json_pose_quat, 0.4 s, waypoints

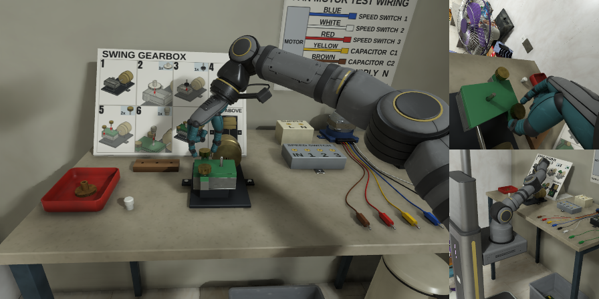R 467 320 942, 0 0 -100, -47 88 0, 20, tips 13 16 104, 13 62 106, 5 36 63. Base. Camera -33 319 1179, 90 -8 -42, -7 -100 4
{"arm": {"position": [0.467, 0.320, 0.942], "rotation": [0.001, -0.245, 0.970, 0.001], "gripper": 0.020, "thumb": [0.013, 0.016, 0.104], "index": [0.013, 0.062, 0.106], "middle": [0.005, 0.036, 0.063]}, "base": [0.000, 0.000, 0.000]}

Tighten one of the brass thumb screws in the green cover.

{"arm": {"position": [0.466, 0.320, 0.942], "rotation": [0.001, -0.243, 0.970, 0.001], "gripper": 0.009, "thumb": [0.013, 0.025, 0.105], "index": [0.013, 0.053, 0.106], "middle": [0.005, 0.036, 0.062]}, "base": [0.000, 0.000, -0.001]}
